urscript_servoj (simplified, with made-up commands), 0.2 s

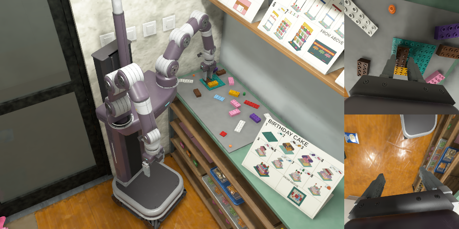R joints 14 12 26 124 0 18 -14, 326 -253 966, 0 0 -100, 0 100 0, 94. L joints 85 41 20 100 0 18 -110, 94 571 876, 0 1 -100, 42 91 1, 34. Torso joints 755. Base. Camera 977 -924 2231, -44 56 -70, 79 61 -2
right: servoj([0.2417, 0.2128, 0.4526, 2.1701, 0.0003, 0.3071, -0.2419])
right: rq_move(0)
left: servoj([1.4820, 0.7090, 0.3559, 1.7456, 0.0010, 0.3196, -1.9165])
left: rq_move(164)
set_torso([0.755])
set_base([0.000, 0.000, 0.0000])

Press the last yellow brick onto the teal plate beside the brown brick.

right: servoj([0.2406, 0.2139, 0.4527, 2.1690, -0.0001, 0.3072, -0.2406])
left: servoj([1.4336, 0.6854, 0.3443, 1.7500, -0.0033, 0.3533, -1.8151])
set_base([0.000, 0.000, 0.0001])
